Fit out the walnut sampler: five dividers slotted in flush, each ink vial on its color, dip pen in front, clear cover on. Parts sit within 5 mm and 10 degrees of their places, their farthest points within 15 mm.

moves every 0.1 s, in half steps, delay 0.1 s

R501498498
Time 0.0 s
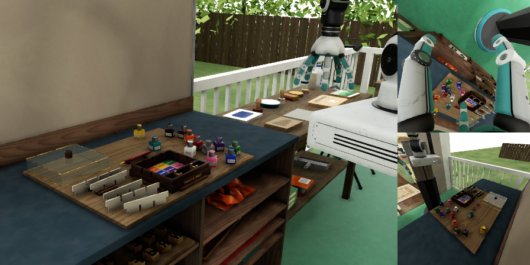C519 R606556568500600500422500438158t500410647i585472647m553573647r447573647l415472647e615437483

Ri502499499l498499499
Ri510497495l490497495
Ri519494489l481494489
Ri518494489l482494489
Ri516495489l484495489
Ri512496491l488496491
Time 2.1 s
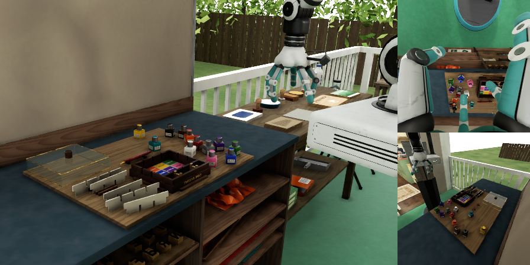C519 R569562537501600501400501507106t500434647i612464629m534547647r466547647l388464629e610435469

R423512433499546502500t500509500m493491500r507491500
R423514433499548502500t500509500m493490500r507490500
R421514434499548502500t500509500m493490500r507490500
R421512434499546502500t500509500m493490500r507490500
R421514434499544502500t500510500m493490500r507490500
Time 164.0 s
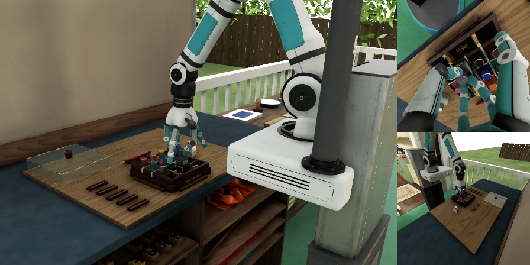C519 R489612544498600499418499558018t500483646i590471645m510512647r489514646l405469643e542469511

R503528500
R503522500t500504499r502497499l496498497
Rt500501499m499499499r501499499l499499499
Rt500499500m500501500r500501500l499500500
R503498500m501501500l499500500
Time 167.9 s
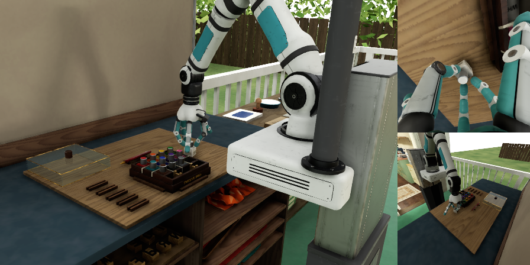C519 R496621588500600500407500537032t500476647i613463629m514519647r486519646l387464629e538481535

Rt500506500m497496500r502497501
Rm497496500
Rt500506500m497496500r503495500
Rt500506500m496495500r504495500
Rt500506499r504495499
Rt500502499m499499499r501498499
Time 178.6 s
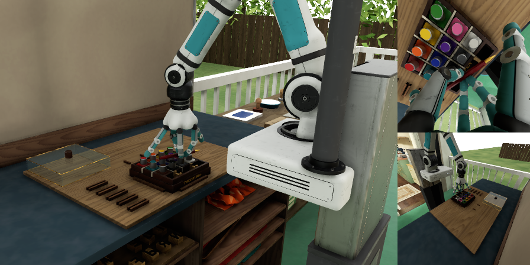C519 R491610535505600506562502421010t500487647i602466638m507510647r493510647l395465636e544467505

R516528491500474497500
R510532496500486500500
R507528499500494500500
R503514500r501496498
hold
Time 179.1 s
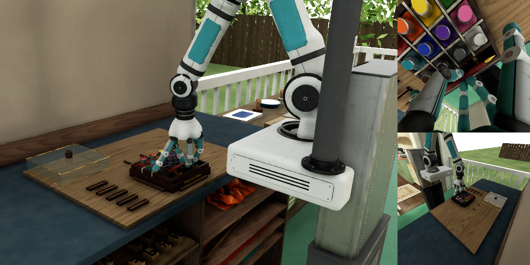C519 R495617533505600507579500438010t500487647i602466638m507510647r493510647l395465636e541468506

R503498500
hold
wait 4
R504498502
hold
hold
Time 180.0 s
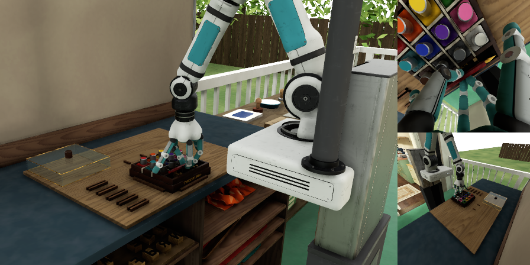C519 R495618533505600507579500438010t500487647i602466638m507510647r492510647l395465636e540469506

hold
R503502503
R504508504500498500500
R504510504
R504508502
hold
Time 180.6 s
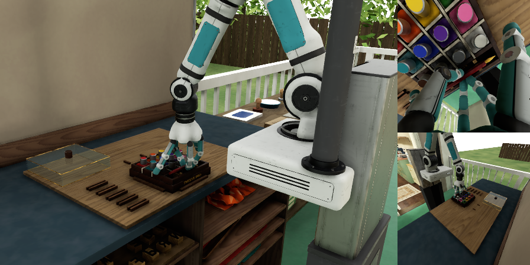C519 R495619533505600507579500439010t500487647i602466638m507510647r492510647l395465636e539469507

Rt500503498r502498498l499500499
Rt500501500m499499500r501499500
Rt500499500m500501500r500501500l499500500
Rm501501500r499501500
hold
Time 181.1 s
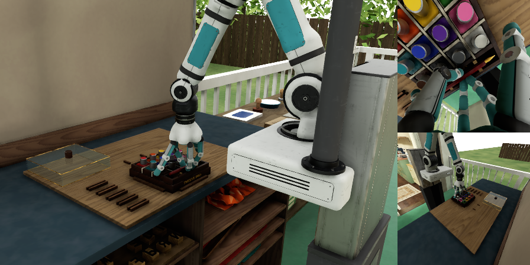C519 R495620533505600507579500439011t500486647i602466638m507510648r492510647l397466638e538470507

Rt500499500m501501500r499502500
Rt500497500m502503500r497503500l501500501
Rt500496500m503504500
Rt500496500r497504501l501500501
Rt500496500l499500500
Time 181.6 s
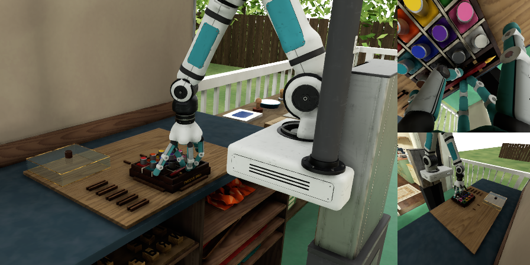C519 R495620533505600507579500439015t500484646i602466638m509512647r491512646l395466636e538470507

Rm500500501r498503501
R503498503m500499500
R504494502t500501501m499499500
R503480500t500502500r499502501
R500468500t500499500i504499497m502503499r498503500l496499497
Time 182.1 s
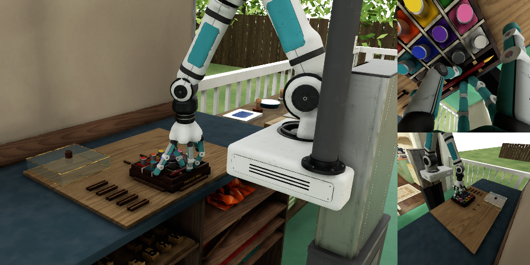C519 R495619533505600507579500439021t500480647i602466638m510514647r489515647l396466637e539469507

R483464502t500495500i507498494m504506500r497504500l495498496
R463468507t500494500i509498493m505506500r497504500
R433482512499502501500i507498494r498503500l496499496
R409494515499504501500i505499496l495499496
R399498516499504501500l496499496
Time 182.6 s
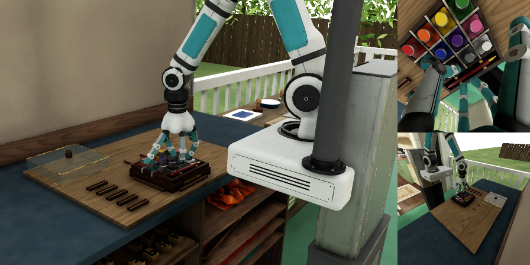C519 R486612535505600507579500438032t500476647i610464632m514519647r486519647l392464633e540469505

R397496517497504503500
R397496517498504504500
R399496516498504504500
R399498516
R397498517497504503500
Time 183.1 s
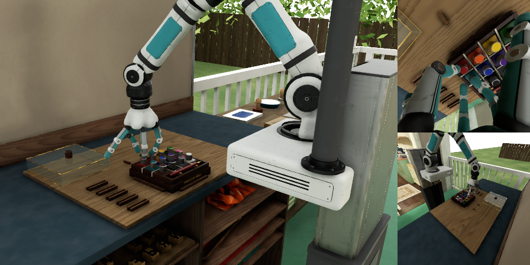C519 R457611539504600505576500435033t500476647i613464629m515520647r485520647l388464629e523479510

R396496516498504504500
R399496516498504504500
R399496516
R399496516498502504500
R403496515497504506500
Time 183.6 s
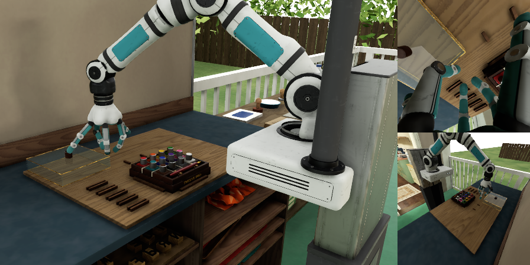C519 R427611543503600503574500433033t500476647i613464629m515520647r485520647l388464629e507495513

R409496515
R419496514498502504500
R429496513500504503500
R441496510500502503500
R462502505
